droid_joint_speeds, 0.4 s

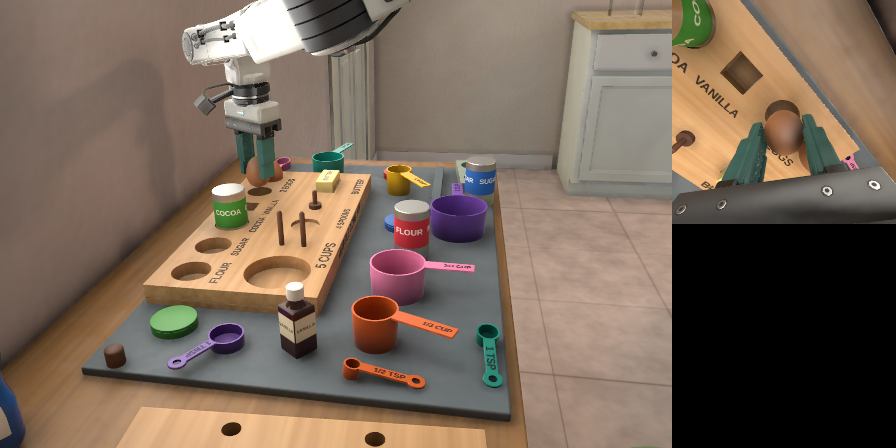R joints -21 67 91 65 -69 -80 74, 865 -163 86, 0 1 -100, 86 -50 0, 41. Torso joints 527. Base. Camera 502 810 436, 20 -89 -41, -98 -20 -4

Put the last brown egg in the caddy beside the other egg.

[0.10, -0.03, 0.03, -0.15, 0.06, 0.00, 0.01, 0.58, 0.000, 0.000, 0.000, 0.000]
